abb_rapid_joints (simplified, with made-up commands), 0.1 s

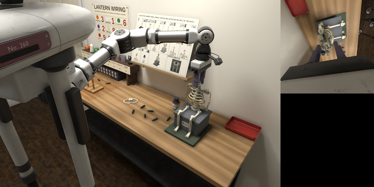R joints 12 108 93 71 72 93 30, 647 -459 1058, 0 -1 -100, -92 39 0, 43. Torso joints 661. Base. Camera -227 -495 1482, 81 31 -50, 35 -94 -2
MoveAbsJ [12.0,108.0,93.1,70.6,71.7,92.8,30.5], v10, fine, tool0;
g_MoveTo 43.0;
Set_torso [660.8];
Set_base [0.0,0.0,0.0];

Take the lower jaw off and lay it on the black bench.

MoveAbsJ [12.0,108.0,93.1,70.6,71.7,92.8,30.4], v10, fine, tool0;
g_MoveTo 25.0;
